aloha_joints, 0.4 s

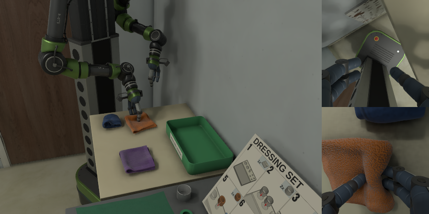R joints -71 -24 101 -54 -82 -80, 263 -62 840, 23 -7 -97, -92 30 -24, 22, tips 0 -23 145, 12 17 147, -12 17 147. L joints 1 -52 133 39 -69 103, 172 158 937, 0 0 -100, 42 -91 0, 46, tips 0 32 146, 12 -31 146, -12 -31 147. Torso joints 767. Base. Camera 1097 -832 1564, -57 65 -50, 74 67 2
[0.021, -0.899, 2.326, 0.684, -1.201, 1.804, 0.37, 0.000, 0.032, 0.146, 0.012, -0.031, 0.146, -0.012, -0.031, 0.147, -1.241, -0.417, 1.770, -0.950, -1.433, -1.400, 0.18, 0.000, -0.023, 0.145, 0.012, 0.017, 0.147, -0.012, 0.017, 0.147, 0.767, 0.000, 0.000, 0.000]

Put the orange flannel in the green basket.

[0.020, -0.898, 2.327, 0.684, -1.202, 1.805, 0.37, 0.000, 0.032, 0.146, 0.012, -0.031, 0.146, -0.012, -0.031, 0.147, -1.267, -0.413, 1.746, -0.988, -1.448, -1.362, 0.03, 0.000, -0.023, 0.146, 0.012, 0.009, 0.147, -0.012, 0.010, 0.147, 0.767, 0.000, 0.000, 0.000]
